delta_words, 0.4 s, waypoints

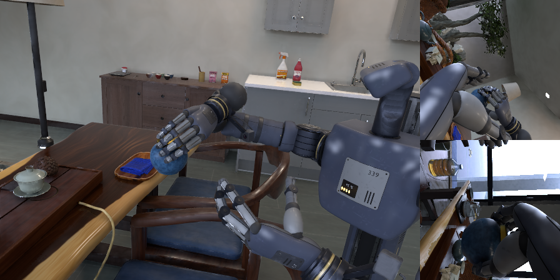R -68 264 635, -76 62 -18, 2 -25 -97, 71, tips 15 2 125, 21 90 125, 4 87 125, -13 82 121, -27 83 110. L 96 234 454, -21 -49 85, 97 -1 23, 96, tips 15 12 123, 21 -106 124, 4 -106 125, -13 -107 122, -28 -104 102. Camera 1352, 3 34 94, 100 -7 0

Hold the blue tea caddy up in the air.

R right 87 up 27 near 47 ccw 8 close 15t499540495i499477498m500488499r500497500l500500500 L left 2 up 1 away 8 tipaway 1 cw 2 tipleft 1
